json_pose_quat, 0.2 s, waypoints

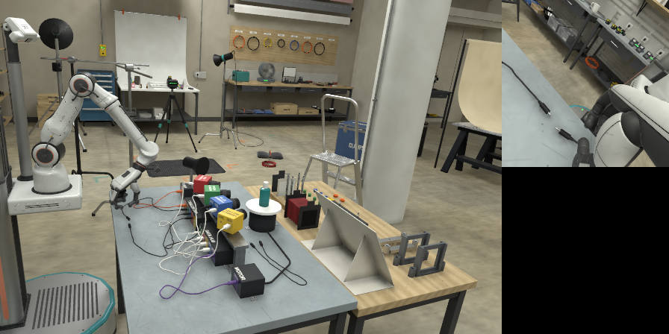R 375 -153 48, 0 -1 -100, -95 -31 0, 10, tips 24 44 154, 25 89 157, 9 62 105, -14 57 94, -31 56 84. Base. Camera 239 -1873 836, 39 87 -31, 92 -38 8
{"arm": {"position": [0.375, -0.153, 0.048], "rotation": [0.001, 0.808, -0.589, 0.003], "gripper": 0.010, "thumb": [0.024, 0.044, 0.154], "index": [0.025, 0.089, 0.157], "middle": [0.009, 0.062, 0.105], "ring": [-0.014, 0.057, 0.094], "little": [-0.031, 0.056, 0.084]}, "base": [0.000, 0.000, 0.000]}

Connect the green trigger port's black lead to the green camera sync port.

{"arm": {"position": [0.373, -0.152, 0.046], "rotation": [0.000, 0.804, -0.595, 0.001], "thumb": [0.024, 0.045, 0.154], "ring": [-0.014, 0.057, 0.093], "little": [-0.030, 0.056, 0.084]}}
